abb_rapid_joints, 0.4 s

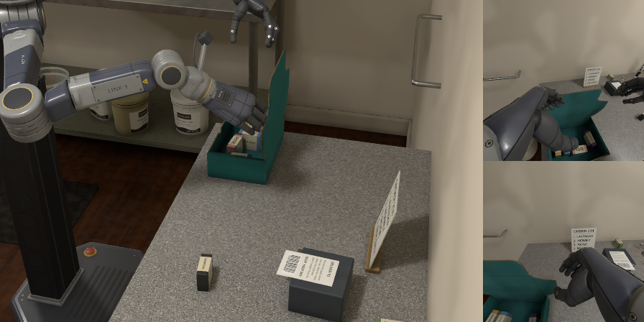R joints 58 74 -81 89 70 -46 59, 619 -199 253, 17 62 -76, 96 -26 0, 30, tips 15 24 124, 21 70 125, 4 69 125, -13 70 121, -28 72 109. L joints 46 76 -72 100 67 -59 67, 559 64 313, 2 -64 -77, -100 -4 0, 73, tips 15 -2 124, 21 -90 125, 4 -91 125, -12 -91 122, -27 -92 108. Torso joints 727. Base. Camera 918 -1479 1031, -20 80 -57, 97 24 0
T_ROB_R: MoveAbsJ [57.9,74.1,-80.5,88.6,70.4,-46.3,58.5], vmax, fine, tool0;
T_ROB_R: g_MoveTo 30.4;
T_ROB_R: Set_thumb [14.8,24.0,124.4];
T_ROB_R: Set_index [20.8,69.5,125.3];
T_ROB_R: Set_middle [3.6,69.4,125.3];
T_ROB_R: Set_ring [-12.9,70.2,121.4];
T_ROB_R: Set_little [-27.5,72.4,109.5];
T_ROB_L: MoveAbsJ [45.5,76.2,-71.9,99.6,67.5,-58.9,67.4], vmax, fine, tool0;
T_ROB_L: g_MoveTo 73.5;
T_ROB_L: Set_thumb [15.1,-2.2,124.5];
T_ROB_L: Set_index [21.1,-90.5,125.5];
T_ROB_L: Set_middle [4.3,-90.8,125.4];
T_ROB_L: Set_ring [-12.5,-91.2,121.6];
T_ROB_L: Set_little [-27.4,-91.6,108.3];
Set_torso [727.4];
Set_base [0.0,0.0,0.0];

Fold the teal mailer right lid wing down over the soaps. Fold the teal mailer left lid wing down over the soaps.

T_ROB_R: MoveAbsJ [55.5,72.8,-78.3,81.0,83.8,-47.3,38.4], vmax, fine, tool0;
T_ROB_R: Set_thumb [14.7,24.1,124.4];
T_ROB_R: Set_middle [3.6,69.3,125.3];
T_ROB_R: Set_ring [-12.9,70.8,121.4];
T_ROB_R: Set_little [-27.5,72.2,109.4];
T_ROB_L: MoveAbsJ [49.1,72.1,-70.3,85.2,78.6,-55.7,43.6], vmax, fine, tool0;
T_ROB_L: g_MoveTo 73.7;
T_ROB_L: Set_thumb [15.1,-2.2,124.4];
T_ROB_L: Set_index [21.1,-90.7,125.5];
T_ROB_L: Set_middle [4.3,-91.0,125.5];
T_ROB_L: Set_ring [-12.4,-91.9,121.6];
T_ROB_L: Set_little [-27.4,-92.7,107.9];
Set_base [-0.1,0.0,0.0];
